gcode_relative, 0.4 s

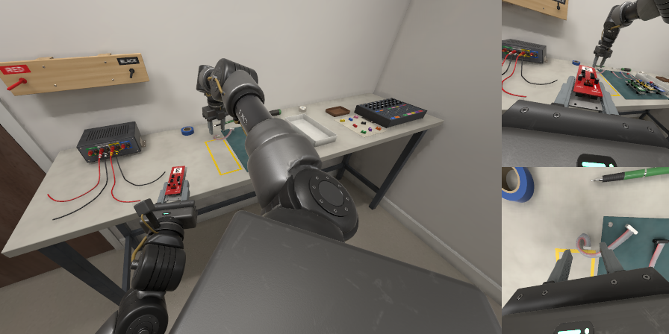R 526 -775 43, 12 -7 -99, -50 -87 0, 52. L 395 -340 121, 50 -87 0, -87 -50 0, 39. Camera 81 -80 485, 28 -72 -64, -93 -36 0

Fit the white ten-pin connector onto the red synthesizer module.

T1 G91 G1 X1.3 Y-2.5 Z-9.9 A0.0 B0.0 C-10.8 S22.3
T2 G91 G1 X0.0 Y0.0 Z0.0 A0.0 B0.0 C0.0 S29.5
